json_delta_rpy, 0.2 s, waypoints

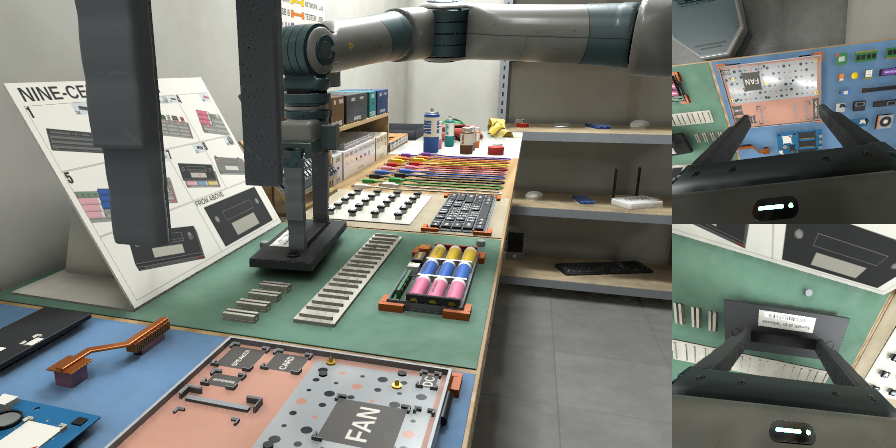R 651 -17 44, -1 0 -100, 5 -100 0, 119. L 530 496 214, 0 0 -100, 0 100 0, 128. Base. Camera 376 781 277, 27 -93 -26, -96 -28 -1

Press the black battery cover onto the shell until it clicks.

{"right": {"position": {"x": -41.4, "y": 12.9, "z": 25.7}, "rotation": {"roll": 0.0, "pitch": 0.0, "yaw": 45.3}, "grip": 0.86}, "left": {"position": {"x": 0.1, "y": 0.4, "z": 0.2}, "rotation": {"roll": 0.0, "pitch": -0.1, "yaw": 0.0}}, "base": {"forward": -0.1, "left": -0.1, "turn_left": 0.0}}
